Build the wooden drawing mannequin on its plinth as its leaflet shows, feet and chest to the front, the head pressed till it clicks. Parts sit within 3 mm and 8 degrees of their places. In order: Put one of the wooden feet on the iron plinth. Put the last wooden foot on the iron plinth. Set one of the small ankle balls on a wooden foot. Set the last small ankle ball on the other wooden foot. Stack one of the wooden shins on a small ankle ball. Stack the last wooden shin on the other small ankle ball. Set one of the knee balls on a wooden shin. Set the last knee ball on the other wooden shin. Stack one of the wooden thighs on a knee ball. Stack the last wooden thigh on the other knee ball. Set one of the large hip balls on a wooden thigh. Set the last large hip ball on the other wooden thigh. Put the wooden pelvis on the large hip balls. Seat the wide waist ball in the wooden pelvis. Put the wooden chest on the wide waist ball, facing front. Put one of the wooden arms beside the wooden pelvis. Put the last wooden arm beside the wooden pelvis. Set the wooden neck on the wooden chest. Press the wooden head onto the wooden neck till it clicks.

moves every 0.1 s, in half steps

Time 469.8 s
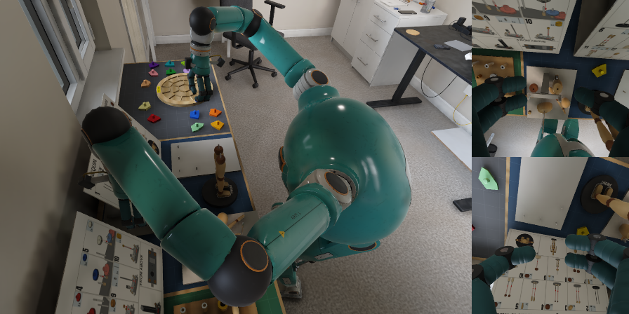C547 R468628441488598486545493411032t500475629i512524631m488523630e515595507 L447629330500600499477501597053t500536634i512466634m488466634e501594284

R494500616500524500500e564510559 Lt500501502i500500499m500500499
R500500614502522499500 Lt500499500
R506500608502522499500 Lt500499497i500498500m500498500
R512500599500520500500 Lt500499497
R517500589500518500500
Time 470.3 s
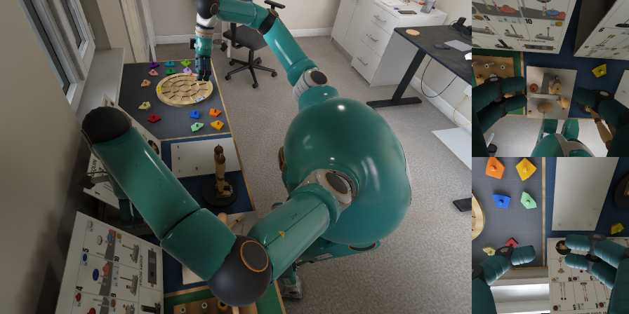C547 R469628472485598488526493404032t500475629i512524631m488523630e532599521 L447629330500600499477501597052t500535633i512466633m488466633e501594284

R519498578502516499500
R518500568502514499500
R516500554500512500500
R511500532500508500500
hold
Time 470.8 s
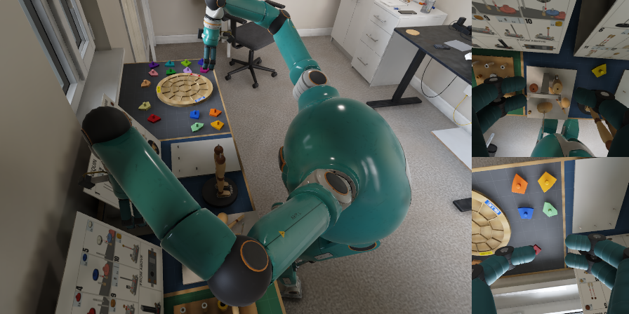C547 R474628488484598490514492401032t500475629i512524631m488523630e543601526 L447629330500600499477501597052t500535632i512466633m488466633e501594284

hold
hold
hold
hold
L501500502
L502502506504504499500
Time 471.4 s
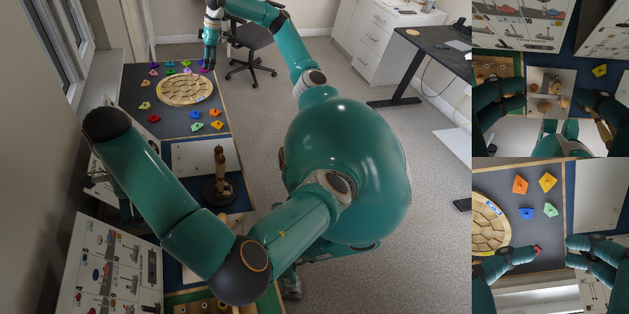C547 R474628488484598491514493401032t500475629i512524631m488523630e543601526 L448629331500600500478500597052t500535632i512466633m488466633e501594284

L504504513508506497500
L507506521511508496500
L511506528514512498500
L514508535518516496500
L518508542523518494500e504502494
